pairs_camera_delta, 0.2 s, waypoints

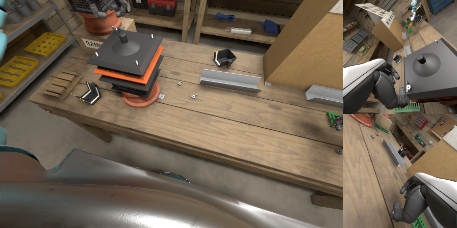R 556 70 427, -1 47 88, -28 -85 45, 14, tips 17 26 107, 17 67 108, 6 44 74. L -193 -314 429, 0 47 88, -99 15 -8, 15, tips 17 -26 106, 17 -68 107, 6 -44 74. Base. Camera 512, 0 -47 -88

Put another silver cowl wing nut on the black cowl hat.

R: position x=+49 y=+26 z=+9 rotation rx=+0.0 ry=-1.2 rz=-3.3 thumb thumb_x=+0 thumb_y=+0 thumb_z=+0 index index_x=-1 index_y=+0 index_z=+0 middle middle_x=+0 middle_y=+0 middle_z=+0 | L: position x=+0 y=+0 z=+0 thumb thumb_x=+0 thumb_y=+0 thumb_z=+0 index index_x=+0 index_y=+0 index_z=+0 middle middle_x=+0 middle_y=+0 middle_z=+0 | base forward=+0 left=+0 turn_left=+0.0
